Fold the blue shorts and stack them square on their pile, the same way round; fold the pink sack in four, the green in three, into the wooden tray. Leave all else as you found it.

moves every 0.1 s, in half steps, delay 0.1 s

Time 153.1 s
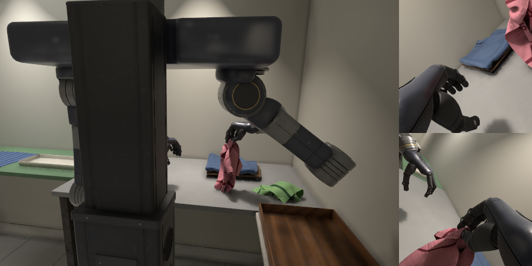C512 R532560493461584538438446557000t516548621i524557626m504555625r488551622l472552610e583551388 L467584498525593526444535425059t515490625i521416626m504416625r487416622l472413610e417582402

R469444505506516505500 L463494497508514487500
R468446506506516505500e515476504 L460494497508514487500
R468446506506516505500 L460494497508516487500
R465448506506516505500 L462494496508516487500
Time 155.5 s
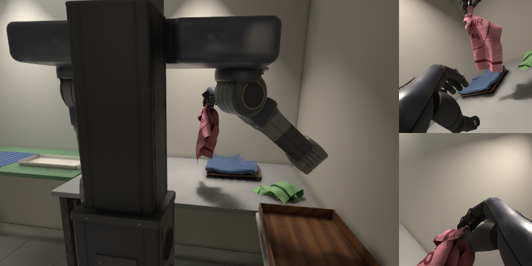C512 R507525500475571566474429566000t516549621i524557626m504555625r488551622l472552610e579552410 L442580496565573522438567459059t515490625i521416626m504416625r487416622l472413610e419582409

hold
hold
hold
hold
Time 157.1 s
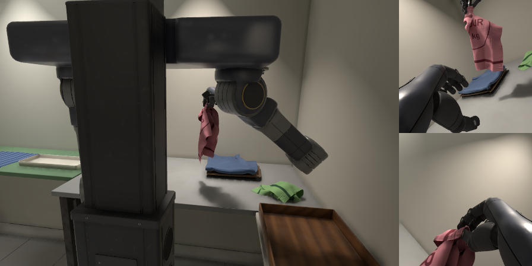C512 R507525500475571566474429566000t516549621i524557626m504555625r488551622l472552610e579552410 L442580496565573522438567459059t515490625i521416626m504416625r487416622l472413610e419582409

hold
hold
hold
hold
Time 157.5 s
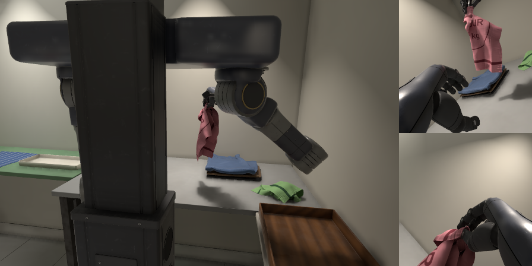C512 R507525500475571566474429566000t516549621i524557626m504555625r488551622l472552610e579552410 L442580496565573522438567459059t515490625i521416626m504416625r487416622l472413610e419582409

hold
hold
hold
hold
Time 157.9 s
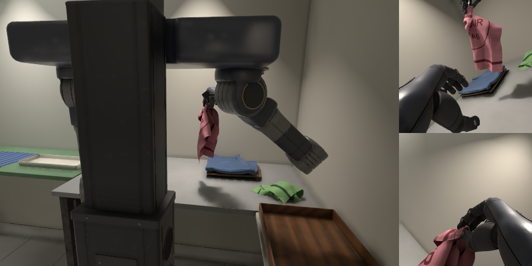C512 R507525500475571566474429566000t516549621i524557626m504555625r488551622l472552610e579552410 L442580496565573522438567459059t515490625i521416626m504416625r487416622l472413610e419582409

hold
hold
hold
hold
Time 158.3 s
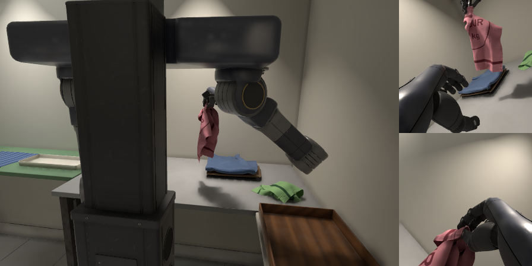C512 R507525500475571566474429566000t516549621i524557626m504555625r488551622l472552610e579552410 L442580496565573522438567459059t515490625i521416626m504416625r487416622l472413610e419582409

hold
hold
hold
B501504500
B502513500
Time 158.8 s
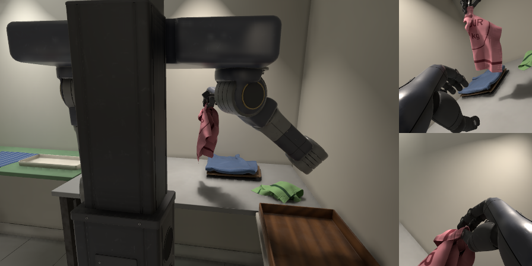C512 R507525500475570566474429566000t516549621i524557626m504555625r488551622l472552610e578552411 L442580496564573522438567459059t515490625i521416626m504416625r487416622l472413610e418582410

B504525500
B507536500
B509545500
B510552500
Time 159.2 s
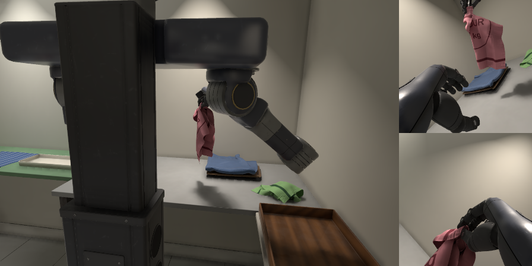C512 R496525504474570566475429566000t516549621i524557626m504555625r488551622l472552610e564552416 L431580499564573522438567459059t515490625i521416626m504416625r487416622l472413610e404582415

L499500498 B511558499
B511562499
B512564500
B512564500
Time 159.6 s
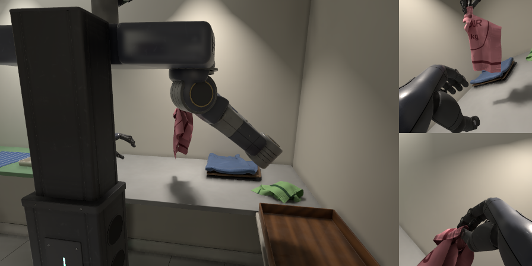C512 R471525513475571566475429566000t516549621i524557626m504555625r488551622l472552610e539552424 L406580508565573522438567459059t515490625i521416626m504416625r487416622l472413610e379582424

B512562500
B511559500
B510553500
B508546499
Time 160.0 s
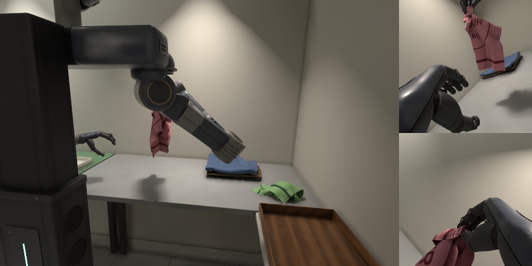C512 R444525522475571566474429566000t516549621i524557626m504555625r488551622l472552610e514552433 L380580518565573522438567459059t515490625i521416626m504416625r487416622l472413610e354582432

B507537499
B505527500
B503516500
B501506500
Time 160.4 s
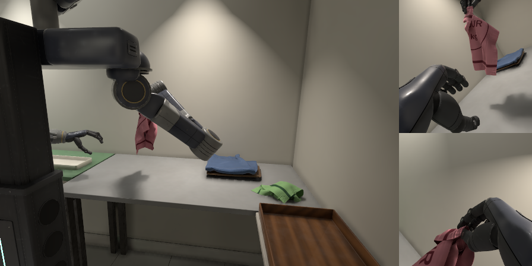C512 R429525528475571566474429566000t516549621i524557626m504555625r488551622l472552610e502552437 L365580523565573522438567459059t515490625i521416626m504416625r487416622l472413610e342582437

hold
hold
hold
hold
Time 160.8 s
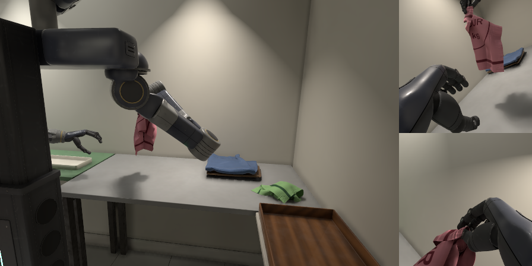C512 R431525527475570566475429566000t516549621i524557626m504555625r488551622l472552610e502552437 L366580523565573522438567460059t515490625i521416626m504416625r487416622l472413610e342582437

hold
hold
hold
hold
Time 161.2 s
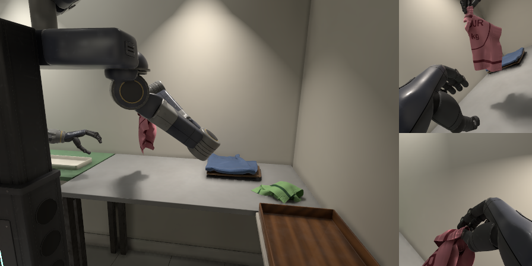C512 R430525527475571566475429566000t516549621i524557626m504555625r488551622l472552610e502552437 L365580523565573522438567459059t515490625i521416626m504416625r487416622l472413610e342582437

hold
hold
hold
hold
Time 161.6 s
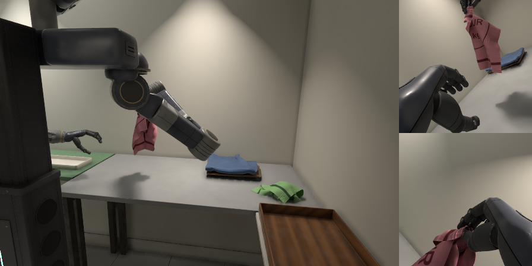C512 R430525527475571566475429566000t516549621i524557626m504555625r488551622l472552610e502552437 L366580523565573522438567460059t515490625i521416626m504416625r487416622l472413610e342582437

hold
hold
hold
hold
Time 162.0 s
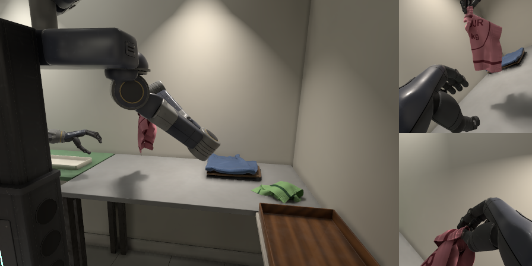C512 R430525527475571566475429566000t516549621i524557626m504555625r488551622l472552610e502552437 L366580523565573522438567460059t515490625i521416626m504416625r487416622l472413610e342582437

hold
hold
hold
hold
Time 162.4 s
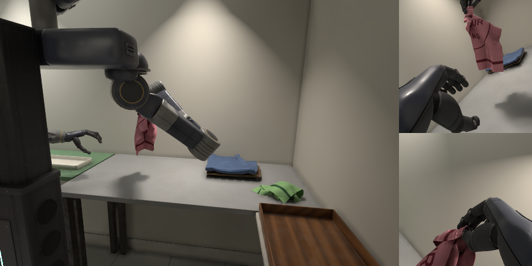C512 R430525527475571566475429566000t516549621i524557626m504555625r488551622l472552610e502552437 L366580523565573522438567460059t515490625i521416626m504416625r487416622l472413610e342582437

hold
hold
hold
hold
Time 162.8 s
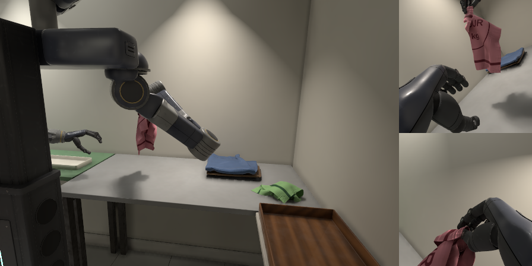C512 R430525527475571566475429566000t516549621i524557626m504555625r488551622l472552610e502552437 L366580523565573522438567460059t515490625i521416626m504416625r487416622l472413610e342582437

hold
hold
hold
hold
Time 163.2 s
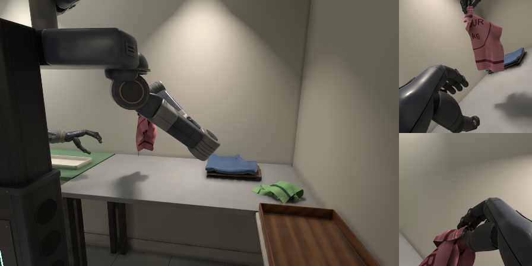C512 R430525527475571566475429566000t516549621i524557626m504555625r488551622l472552610e502552437 L366580523565573522438567460059t515490625i521416626m504416625r487416622l472413610e342582437

hold
hold
hold
hold
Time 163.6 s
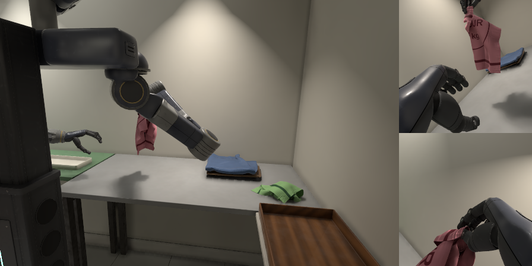C512 R430525527475571566475429566000t516549621i524557626m504555625r488551622l472552610e502552437 L366580523565573522438567460059t515490625i521416626m504416625r487416622l472413610e342582437

hold
hold
hold
hold
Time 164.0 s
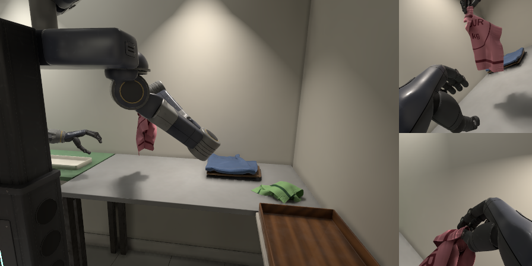C512 R430525527475571566475429566000t516549621i524557626m504555625r488551622l472552610e502552437 L366580523565573522438567460059t515490625i521416626m504416625r487416622l472413610e342582437

hold
hold
hold
hold
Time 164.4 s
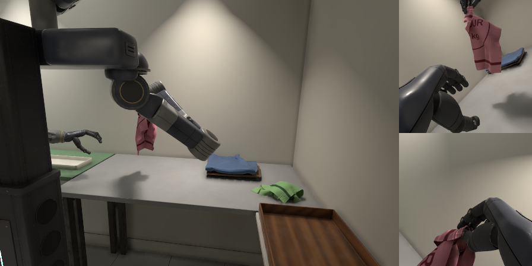C512 R430525527475571566475429566000t516549621i524557626m504555625r488551622l472552610e502552437 L366580523565573522438567460059t515490625i521416626m504416625r487416622l472413610e342582437

hold
hold
hold
hold
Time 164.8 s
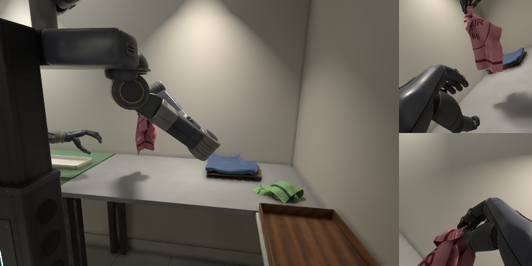C512 R430525527475571566475429566000t516549621i524557626m504555625r488551622l472552610e502552437 L366580523565573522438567460059t515490625i521416626m504416625r487416622l472413610e342582437

hold
hold
hold
hold
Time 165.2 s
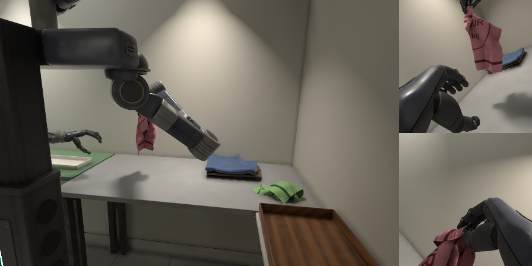C512 R430525527475571566475429566000t516549621i524557626m504555625r488551622l472552610e502552437 L366580523565573522438567460059t515490625i521416626m504416625r487416622l472413610e342582437

hold
hold
hold
hold
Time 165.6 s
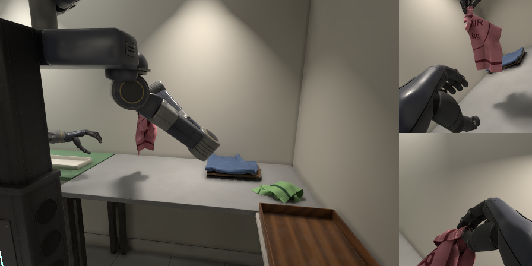C512 R430525527475571566475429566000t516549621i524557626m504555625r488551622l472552610e502552437 L366580523565573522438567460059t515490625i521416626m504416625r487416622l472413610e342582437

hold
hold
hold
hold
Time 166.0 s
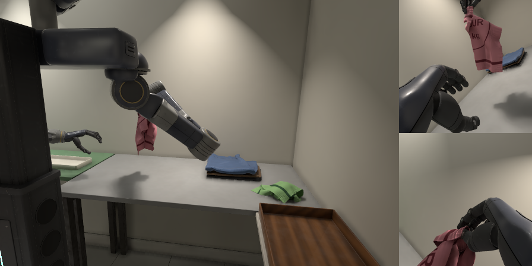C512 R430525527475571566475429566000t516549621i524557626m504555625r488551622l472552610e502552437 L366580523565573522438567460059t515490625i521416626m504416625r487416622l472413610e342582437

hold
hold
hold
hold
hold
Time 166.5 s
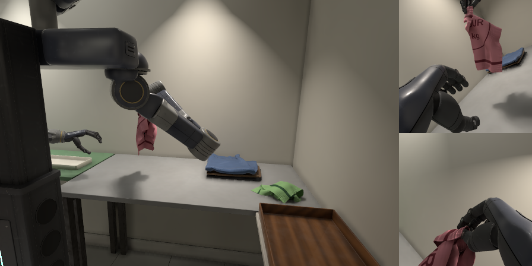C512 R430525527475571566475429566000t516549621i524557626m504555625r488551622l472552610e502552437 L366580523565573522438567460059t515490625i521416626m504416625r487416622l472413610e342582437

hold
hold
hold
hold
hold
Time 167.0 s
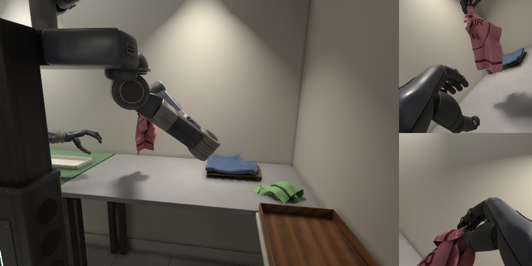C512 R430525527475571566475429566000t516549621i524557626m504555625r488551622l472552610e502552437 L366580523565573522438567460059t515490625i521416626m504416625r487416622l472413610e342582437

hold
hold
hold
hold
hold
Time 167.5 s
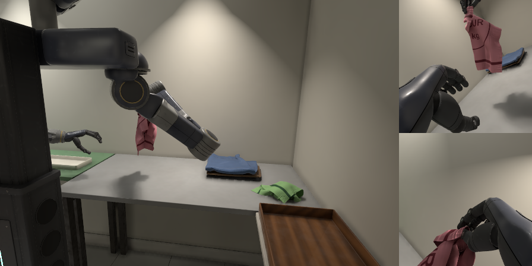C512 R430525527475571566475429566000t516549621i524557626m504555625r488551622l472552610e502552437 L366580523565573522438567460059t515490625i521416626m504416625r487416622l472413610e342582437

hold
hold
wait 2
R499498498500502500500 L502500499498498497500
R497496502500504500500 L503500500495496494500
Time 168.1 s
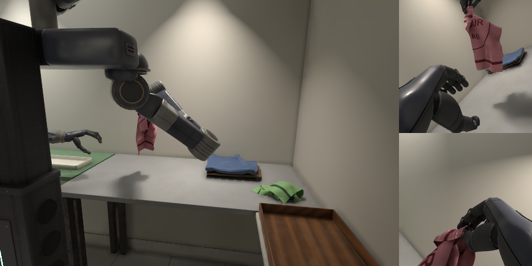C512 R430524527476571566475429566000t516549621i524557626m504555625r488551622l472552610e501552438 L366580523566572521439568458059t515490625i521416626m504416625r487416622l472413610e342582437

R495496504500506500500 L505498504493494490500
R495496506500508500500 L506498505492494489500
R491494509500508500500 L509500506489492485500
R490494510500510500500 L512500506485488483500
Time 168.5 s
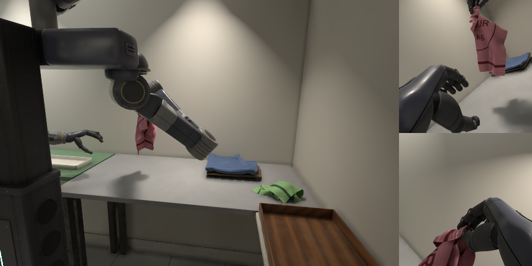C512 R429524529479571567478429567000t516549621i524557625m504555625r488551622l472552610e499553442 L368580524570568520447569451059t515490625i521416626m504416625r487416622l472413610e342582435

R491494509502512499500 L513500508484488482500
R493492510502512499500 L513498508486488481500
R491492511500512500500 L513500508485488479500
R491494511500512500500 L511500509486488481500
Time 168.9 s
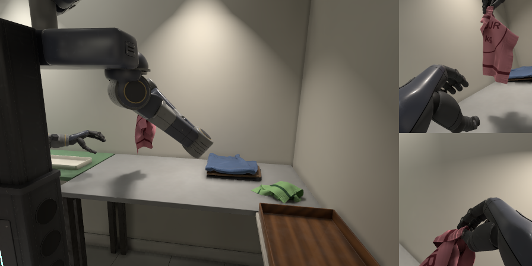C512 R427522532486571569485429569000t516549621i524557625m504555625r488551622l472552610e495553449 L371579527579558519464569437059t515490625i521416626m504416625r487416622l472413610e342582432

R491494511500512500500 L511500509484488482500
R491492509500512500500 L512500506484488482500
R491492509500512500500 L512498506486488481500
R491492511500512500500 L513500508486488481500
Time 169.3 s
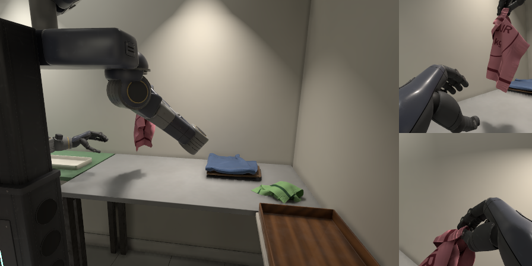C512 R426521535492571570491429570000t516549621i524557625m504555625r488551622l472552610e491552456 L374579529585549521480565427059t515490625i521416626m504416625r487416622l472413610e343582428

R491494511502510499500t504525485 L513500508484488482500
R490494510502510499500 L515500507484488482500
R493494510500512500500 L515498507486488481500
R493492510500512500500 L512498506486488481500
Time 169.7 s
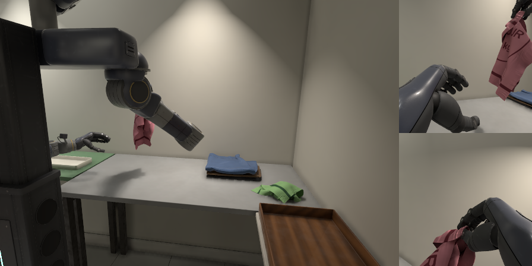C512 R425520538497571571496429571000t516549621i524557625m504555625r488551622l472552610e487550462 L377579531589540523494559420059t515490625i521416626m504416625r487416622l472413610e343582424

R490492510500512500500 L512500506486488481500
R490492510500512500500 L515500507486488481500
R491492511500512500500 L513500508484488482500
R491494511500510500500 L513500508484488482500
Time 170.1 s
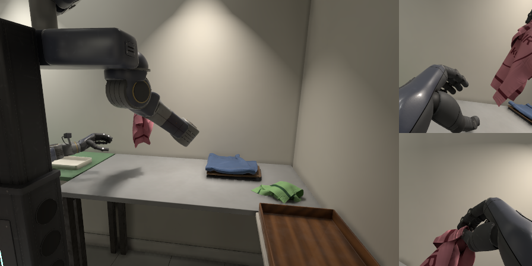C512 R423519541504571570503429571000t516549621i524557625m504555625r488551622l472552610e482547468 L381579533592528527511548413059t515490625i521416626m504416625r487416622l472413610e342581421

R491494511501510502500 L514498505486488481500
R493492510502512499500 L515498507487488482500
R493492510502512499500e483480525 L515500507485488483500
R491494511500512500500 L515500507484488482500
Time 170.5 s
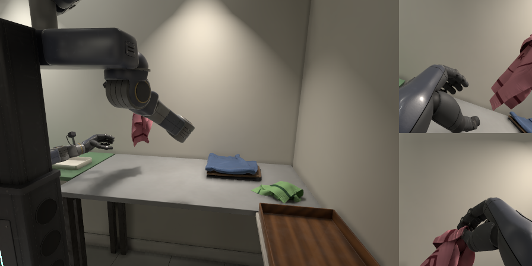C512 R421517544509570570509429570000t516549621i524557625m504555625r488551622l472552610e478544473 L384578535592520532523537410059t515490625i521416626m504416625r487416622l472413610e341581419

R491494511500512500500 L514500505486488481500
R491492509500510500500 L514498505486488481500
R491492509500510500500 L515500507484488482500
R493492510500512500500 L515500507484490482500
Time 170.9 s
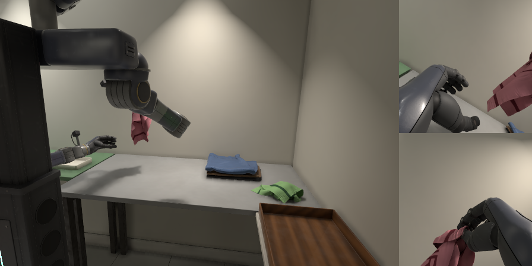C512 R420516546515571569515429569000t516549621i524557625m504555625r488551622l472552610e473541478 L387578537591511539536522409059t515490625i521416626m504416625r487416622l472413610e340581417

R491494511500512500500 L516500505486490481500
R491492511500512500500 L515498507486488481500
R491492509500510500500 L512498506487488485500
R495494506500508500500 L510498503489492488500
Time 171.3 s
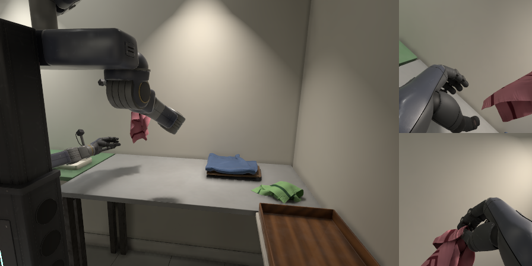C512 R418515549521571567521430568000t516549621i524557625m504555625r488551622l472552610e468538482 L390578540589503546546506411059t515490625i521416626m504416625r487416622l472413610e340581417

R495496504503506500500 L508498501493494490500
R497496502 L506498501495496494500
R500498500500502500500 L504500499498498497500
hold
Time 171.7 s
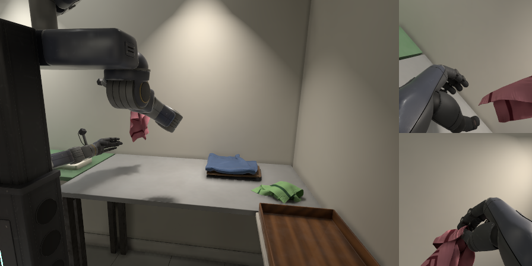C512 R418514550523570567523429567000t516549621i524557625m504555625r488551622l472552610e466537483 L391578540588500548548500412059t515490625i521416626m504416625r487416622l472413610e339581417

hold
L499498498500500500500
hold
hold
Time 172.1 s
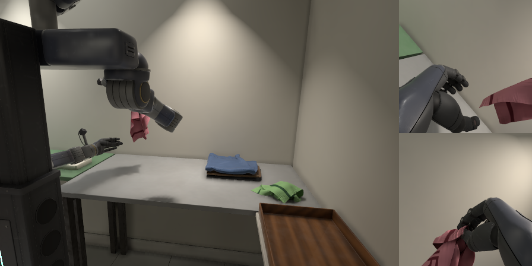C512 R418514550523571567523429567000t516549621i524557625m504555625r488551622l472552610e466537483 L391578540587500549549500413059t515490625i521416626m504416625r487416622l472413610e339581417

hold
hold
R500500497 L500498497
R503500498
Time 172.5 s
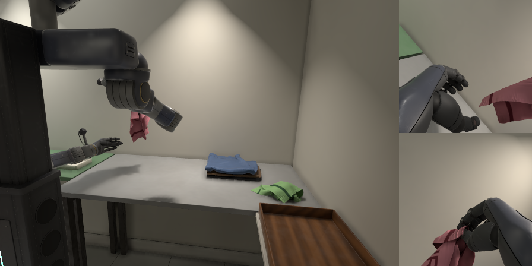C512 R418515550523571567523429567000t516549621i524557625m504555625r488551622l472552610e466537483 L391577540587500549549500413059t515490625i521416626m504416625r487416622l472413610e339581417

L500498497
hold
hold
hold
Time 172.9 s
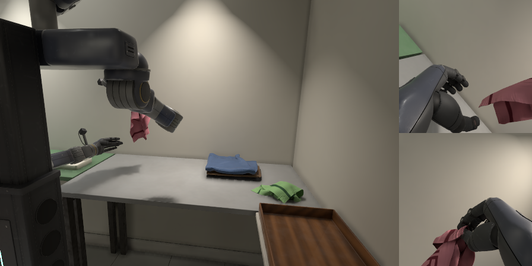C512 R418515550523571567523429567000t516549621i524557625m504555625r488551622l472552610e466537482 L391577540587500549549500413059t515490625i521416626m504416625r487416622l472413610e339581417

hold
hold
hold
hold
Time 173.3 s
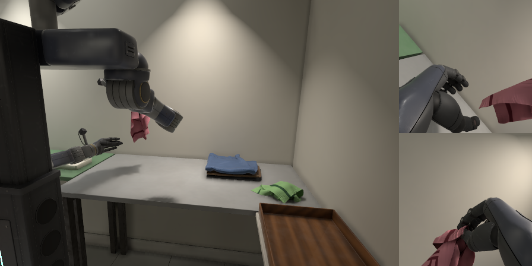C512 R418515550523571567523429567000t516549621i524557625m504555625r488551622l472552610e466537482 L391577540587500549549500413059t515490625i521416626m504416625r487416622l472413610e339581417

hold
hold
hold
hold
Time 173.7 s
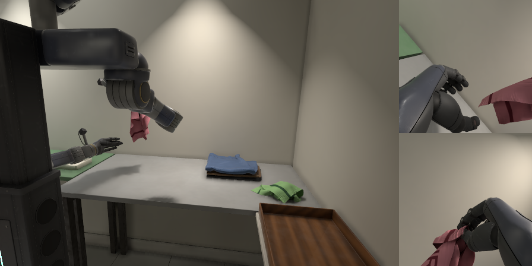C512 R418515550523571567523429567000t516549621i524557625m504555625r488551622l472552610e466537482 L391577540587500549549500413059t515490625i521416626m504416625r487416622l472413610e339581417

hold
hold
hold
hold
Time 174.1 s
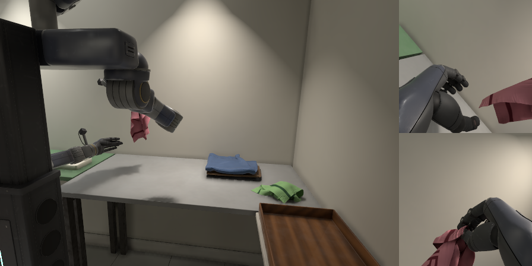C512 R418515550523571567523429567000t516549621i524557625m504555625r488551622l472552610e466537482 L391577540587500549549500413059t515490625i521416626m504416625r487416622l472413610e339581417

hold
hold
L507498502500498500500
L513498508r500501500l500501500
L521498512500496500500t501495500i500502500m500502500
